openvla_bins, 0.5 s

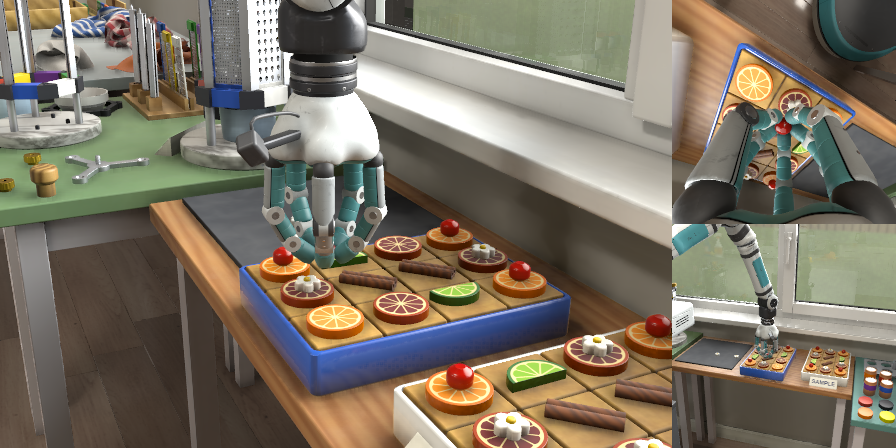R -11 21 796, 0 94 35, 0 -35 94, 16, tips 0 -17 146, 16 -5 146, 9 12 146, -9 13 146, -16 -5 146. Base. Camera 400, -1 -94 -35

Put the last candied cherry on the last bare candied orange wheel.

135 159 96 128 128 128 2 128 128 128 128 128 128 128 128 128 128 128 128 128 128 128 128 128 128
